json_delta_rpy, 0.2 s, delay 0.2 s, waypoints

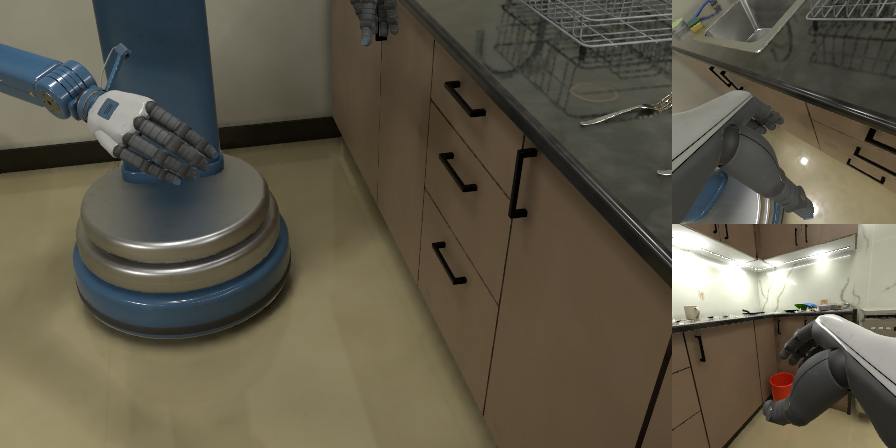R 695 71 325, 23 76 -60, 87 11 47, 80, tips 21 16 177, 30 117 178, 6 117 178, -18 118 173, -39 125 155. L 369 475 396, 26 6 -96, 82 -54 19, 136, tips 21 15 175, 30 -148 177, 6 -149 178, -18 -150 173, -40 -147 146. Camera 1848 59 933, -81 18 -55, 22 98 -1

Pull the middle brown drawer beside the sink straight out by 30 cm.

{"right": {"position": {"x": -46.9, "y": 80.2, "z": -29.1}, "rotation": {"roll": -0.8, "pitch": -10.1, "yaw": 11.5}, "grip": 0.37, "thumb": {"thumb_x": 0.0, "thumb_y": 15.2, "thumb_z": 0.0}, "index": {"index_x": 0.0, "index_y": -17.4, "index_z": 0.0}, "middle": {"middle_x": 0.0, "middle_y": -17.6, "middle_z": 0.0}, "ring": {"ring_x": 0.0, "ring_y": -17.4, "ring_z": 0.0}, "little": {"little_x": 0.0, "little_y": -16.3, "little_z": 0.4}}, "left": {"position": {"x": 5.7, "y": -0.6, "z": 0.1}, "rotation": {"roll": 0.1, "pitch": -0.1, "yaw": 0.0}}}
